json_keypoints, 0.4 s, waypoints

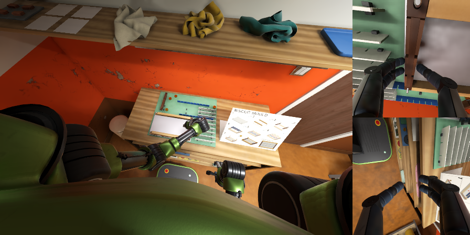R 187 -222 959, 38 0 -93, 93 0 38, 31, tips 0 -25 145, 12 24 147, -12 24 147. L 477 -36 861, 29 -5 -96, 0 100 -5, 23, tips 0 19 145, 12 -21 146, -12 -21 147. Base. Camera 94 10 1743, 45 8 -89, 18 -98 0
{"right": {"points": [142.0, -222.3, 1069.9, 163.7, -222.4, 949.1, 211.0, -222.3, 968.4], "thumb": [0.0, -24.6, 145.2], "index": [11.5, 23.5, 146.8], "middle": [-11.5, 23.5, 146.8]}, "left": {"points": [441.9, -30.0, 975.8, 476.7, -14.2, 860.0, 476.6, -57.5, 862.2], "thumb": [0.0, 19.3, 145.0], "index": [11.5, -21.2, 146.5], "middle": [-11.5, -21.2, 146.6]}, "base": [0.0, 0.0, 0.000]}

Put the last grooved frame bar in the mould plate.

{"right": {"points": [141.1, -222.5, 1070.1, 163.4, -221.9, 949.4, 210.6, -221.9, 969.0], "thumb": [0.0, -24.9, 145.2], "index": [11.5, 23.9, 146.9], "middle": [-11.5, 23.9, 146.9]}, "left": {"points": [441.0, -28.9, 988.4, 476.1, -12.3, 872.4, 475.9, -59.2, 875.2], "thumb": [0.0, 22.1, 145.0], "index": [11.5, -22.2, 146.5], "middle": [-11.5, -21.4, 146.5]}, "base": [-0.5, -0.6, 0.000]}
